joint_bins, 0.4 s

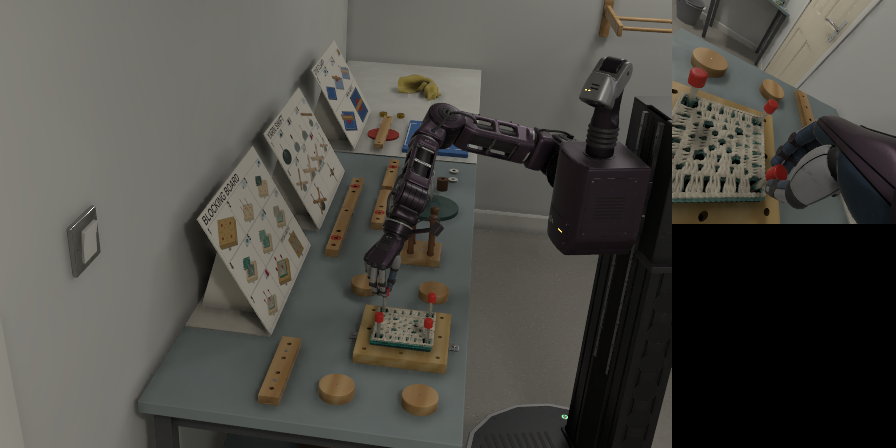R joints 107 6 -116 84 86 -35 43, 538 138 95, -1 5 -100, 71 70 3, 11, tips 13 26 104, 20 50 105, 5 50 106, -9 34 51, -18 34 46. Torso joints 564. Base. Camera 810 1619 991, -10 -89 -44, -100 10 3

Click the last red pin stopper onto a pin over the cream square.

130 129 131 127 132 125 124 43 127 121 129 129 133 129 128 133 129 128 128 128 128 128 128 128 128 128 128
